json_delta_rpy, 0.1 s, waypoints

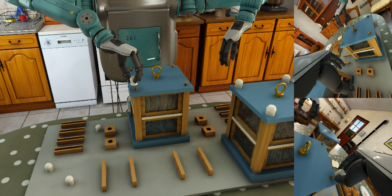R 544 -80 287, 22 21 -95, 68 66 31, 16, tips 15 29 124, 21 60 125, 3 60 125. L 449 288 286, 0 0 -100, -64 77 0, 60, tips 15 -9 125, 21 -84 126, 4 -84 125. Base. Camera 1233 -149 591, -87 14 -48, 17 98 -3

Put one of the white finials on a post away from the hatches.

{"right": {"position": {"x": -2.3, "y": 5.9, "z": -6.8}, "rotation": {"roll": 0.3, "pitch": 0.4, "yaw": 0.6}, "grip": 0.02, "thumb": {"thumb_x": 0.8, "thumb_y": 13.2, "thumb_z": -3.6}, "index": {"index_x": -0.5, "index_y": -7.7, "index_z": -2.6}, "middle": {"middle_x": 0.4, "middle_y": -3.9, "middle_z": -1.6}}, "left": {"position": {"x": 0.9, "y": -0.5, "z": 0.0}, "rotation": {"roll": -0.1, "pitch": 0.1, "yaw": -0.4}, "grip": 0.62, "thumb": {"thumb_x": 0.1, "thumb_y": 0.0, "thumb_z": 0.0}, "index": {"index_x": -0.1, "index_y": -0.5, "index_z": 0.0}, "middle": {"middle_x": 0.1, "middle_y": -0.3, "middle_z": -0.1}}, "base": {"forward": 0.2, "left": 0.3, "turn_left": 0.0}}
